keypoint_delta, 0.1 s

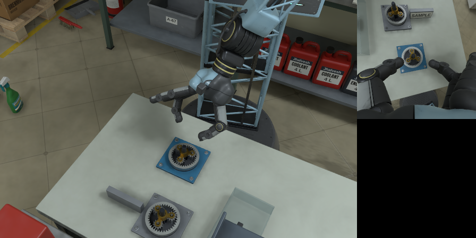R 37 770 613, -44 82 -36, -76 -12 64, 61, tips 0 -43 169, 30 125 157, 0 41 170, -30 123 159. Camera 903, 0 77 64, 100 0 0

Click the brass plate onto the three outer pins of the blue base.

R508492509497500503504500497t500501498i500499500m500500499r500502498
